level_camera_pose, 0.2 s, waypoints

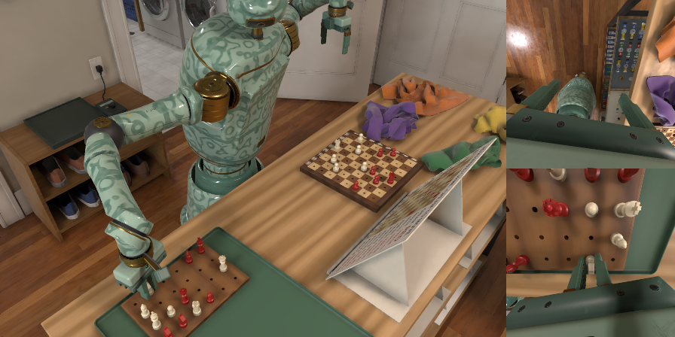R -262 822 564, 0 100 0, -48 0 -88, 16. L 294 683 1559, 0 100 0, 56 -1 -83, 110. Base. Camera 1630, -2 64 77, 100 3 0
R434706391500600500452500412016 L574671640500600500556499417110 B500500500

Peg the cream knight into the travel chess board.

R434704391500600500452500412000
